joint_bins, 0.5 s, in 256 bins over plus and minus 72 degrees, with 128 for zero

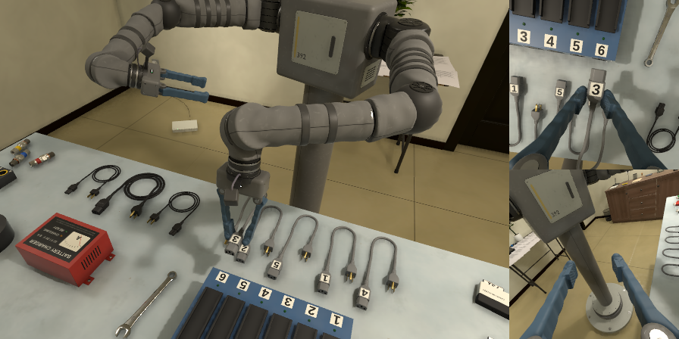R joints 95 33 -111 66 -65 140 24, 462 -146 289, -79 55 -28, 60 78 -17, 60. L joints 85 29 -89 72 -134 101 -148, 677 207 126, 16 6 -99, 34 -94 -1, 24. Camera 1011 527 667, -60 -51 -61, -66 75 3

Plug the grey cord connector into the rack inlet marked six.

128 128 128 128 128 128 128 124 120 125 127 121 128 118 130 1
